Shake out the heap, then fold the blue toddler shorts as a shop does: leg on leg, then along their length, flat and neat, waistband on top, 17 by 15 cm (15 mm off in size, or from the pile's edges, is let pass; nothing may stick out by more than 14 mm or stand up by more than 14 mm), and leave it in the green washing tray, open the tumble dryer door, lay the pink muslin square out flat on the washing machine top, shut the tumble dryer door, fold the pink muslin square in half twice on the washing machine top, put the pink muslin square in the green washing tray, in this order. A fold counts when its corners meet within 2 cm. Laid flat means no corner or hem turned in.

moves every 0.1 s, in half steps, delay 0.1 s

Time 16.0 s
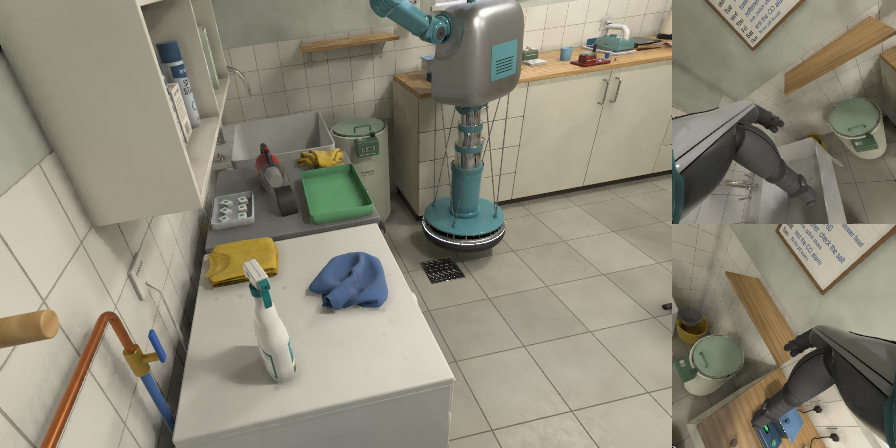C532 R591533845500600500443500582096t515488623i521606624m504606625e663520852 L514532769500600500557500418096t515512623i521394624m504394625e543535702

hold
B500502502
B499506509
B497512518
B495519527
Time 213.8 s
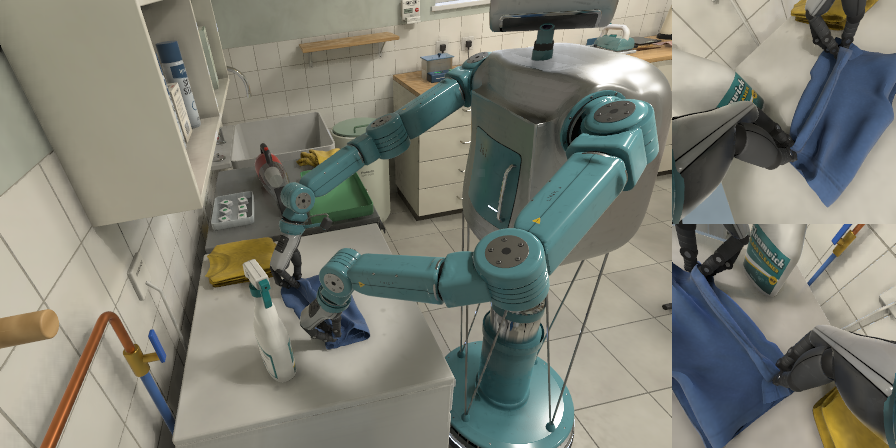C532 R455670452516598508429517431000t513541625i522550626m506553625e522596500 L479670407530594517595470497000t515461625i522450625m507451626e551600367

Rt503491499i499513500m499512500 Lt500507499i500487500m498485500
Rt503483500i499514499m500513500 Lt500515500i500482500m500482500
Rt503480501i499519500m499515501 Lt501518501i499481499m500482500
Rt501487501i500513500m500508501 Lt500512501i499488500m500490500
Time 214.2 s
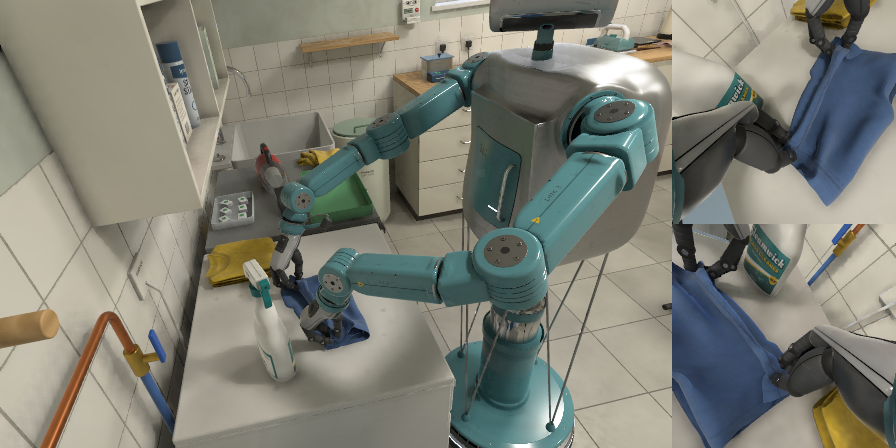C532 R455670452516598508429517431016t515532624i521561625m505564625e522596499 L479670407531593517595469497017t515469624i522437626m504437625e551600367

Rt500496500i500506500m500503500 Lt500504500i499496500m500496500
hold
Ri500499500 Lt500499500i500501500
hold
R498502498 L498500500500500502500
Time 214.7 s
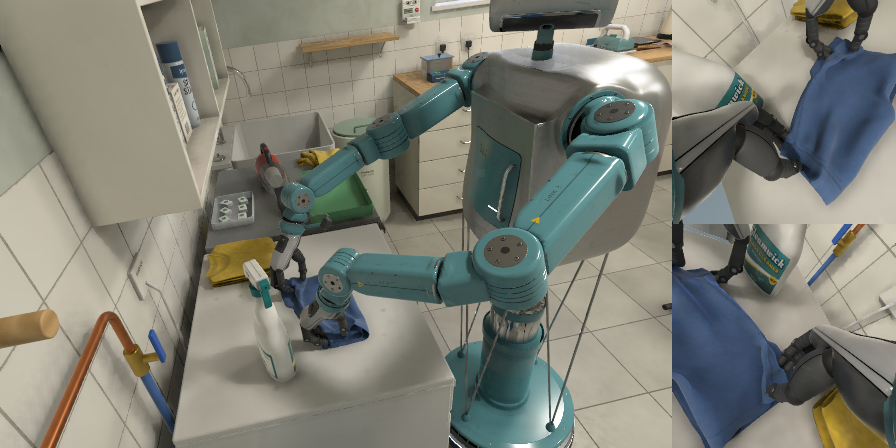C532 R455670452516598508429517431031t515524624i521570625m504569625e522596499 L479670407531593517595469497031t515476625i521430626m504430625e551600367

R496504499498502502500e500502498 L496502499499498506500
R492504497497504505500e502502500 L492502499497498508500
R490500497497506506500e502502502 L492500499497498510500
R491504495497506506500e502504500 L492502499497498510500
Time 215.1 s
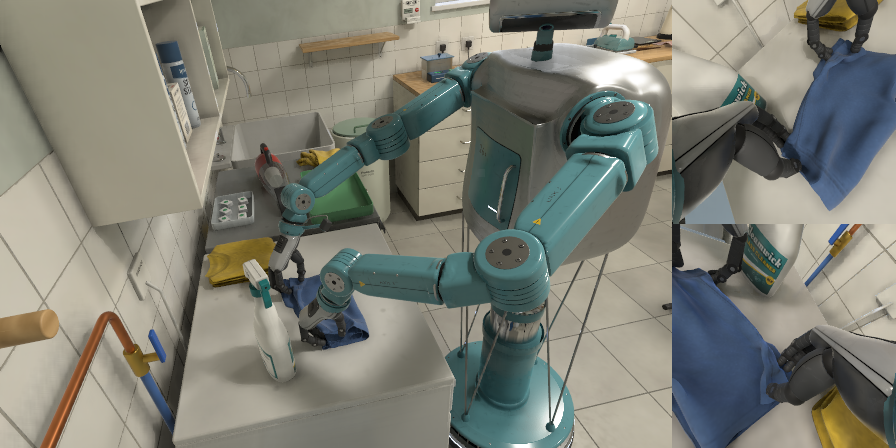C532 R453670452513599506427514433031t515524624i521570625m504569625e522596499 L478670407526595516597474499030t515476625i521430626m504430625e552600366

R487502496497506506500e505502493 L492500497497498510500
R487502496497506506500e505502491 L492500499497498510500
R488502498495506507500 L492500497498498512500
R486500498495504509500e494506519 L492500497496498513500
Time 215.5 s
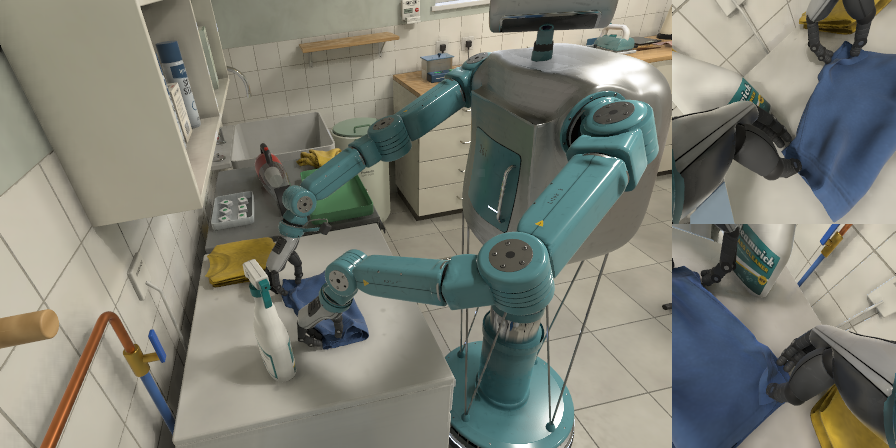C532 R451670451509600503424509436031t515524624i521570625m504569625e523597498 L476670406518597515598482500030t515476625i521430626m504430625e553601365

R486498500495504511500e486510542 L494500499496498513500
R490498499495504511500 L494498501498498514500
R492498501493506511500 L494496499498498516500
R494498499493504511500 L494496499498498516500
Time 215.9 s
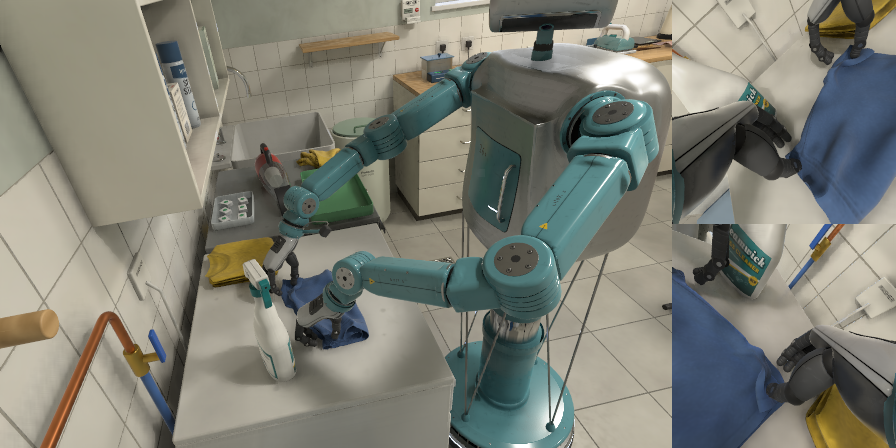C532 R448670450501600499421501438031t515524624i521570625m504569625e520599507 L474670406507599513600493502030t515476625i521430626m504430625e555602363

R494496499493504511500 L494496499498498514500e507500491
R494496499493504511500 L494494499498498514500
R492496499493504511500 L494494499496498515500
R494496499495504507500 L496496501498500512500
